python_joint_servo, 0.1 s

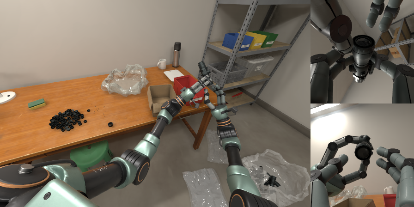R joints 40 -10 44 137 -64 -33, 708 2 1030, 43 58 69, 83 -55 -5, 50, tips 0 -34 145, 12 33 147, -12 33 147. L joints 35 -8 65 124 -45 -153, 731 34 1065, 58 -58 57, 76 14 -63, 23, tips 0 20 144, 12 -21 146, -12 -19 146. Torso joints 602. Head 25 40. Camera 132 36 1373, 69 32 -65, 42 -91 0
right.servo_j([0.703, -0.182, 0.764, 2.385, -1.123, -0.577])
right.gripper.move(0.050)
right.move_thumb(0.000, -0.034, 0.145)
right.move_index(0.012, 0.033, 0.147)
right.move_middle(-0.012, 0.033, 0.147)
left.servo_j([0.609, -0.143, 1.132, 2.158, -0.787, -2.675])
left.gripper.move(0.023)
left.move_thumb(0.000, 0.020, 0.144)
left.move_index(0.012, -0.021, 0.146)
left.move_middle(-0.012, -0.019, 0.146)
torso.move(0.602)
head.move(0.435, 0.699)

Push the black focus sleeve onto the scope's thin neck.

right.gripper.move(0.051)
right.move_thumb(0.000, -0.035, 0.145)
right.move_index(0.012, 0.034, 0.147)
right.move_middle(-0.012, 0.034, 0.147)
left.servo_j([0.606, -0.143, 1.140, 2.154, -0.785, -2.669])
left.gripper.move(0.009)
left.move_thumb(0.000, -0.014, 0.125)
left.move_index(0.012, 0.008, 0.133)
left.move_middle(-0.012, 0.008, 0.134)
